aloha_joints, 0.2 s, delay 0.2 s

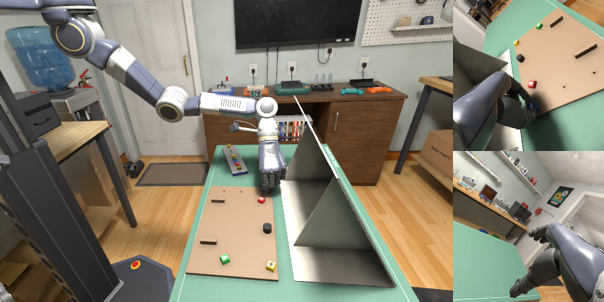R joints 59 96 -135 128 -23 -74 127, 485 -237 250, 64 -5 -77, 76 -6 64, 96, tips 15 -12 123, 21 106 124, 4 106 125, -13 107 122, -28 104 102. L joints 32 48 -25 37 56 -78 -89, 580 301 23, 0 0 -100, -43 90 0, 3, tips 15 -34 124, 16 -60 125, 6 -44 72, -10 -40 63, -21 -39 57. Torso joints 690. Base. Camera 734 -234 471, -40 77 -49, 90 43 -7
[0.556, 0.832, -0.438, 0.639, 0.977, -1.368, -1.547, 0.03, 0.015, -0.034, 0.124, 0.016, -0.060, 0.125, 0.006, -0.044, 0.072, -0.010, -0.040, 0.063, -0.021, -0.039, 0.057, 1.038, 1.676, -2.364, 2.234, -0.401, -1.290, 2.214, 1.00, 0.015, -0.012, 0.123, 0.021, 0.106, 0.124, 0.004, 0.106, 0.125, -0.013, 0.107, 0.122, -0.028, 0.104, 0.102, 0.690, 0.000, 0.000, 0.000]

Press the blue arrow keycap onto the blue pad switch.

[0.563, 0.830, -0.439, 0.670, 0.971, -1.388, -1.526, 0.00, 0.017, -0.046, 0.120, 0.018, -0.048, 0.122, 0.006, -0.044, 0.067, -0.010, -0.040, 0.058, -0.021, -0.040, 0.053, 1.038, 1.677, -2.364, 2.234, -0.401, -1.291, 2.215, 1.00, 0.015, -0.012, 0.123, 0.021, 0.106, 0.124, 0.004, 0.106, 0.125, -0.013, 0.107, 0.122, -0.028, 0.104, 0.102, 0.690, 0.000, 0.000, 0.000]
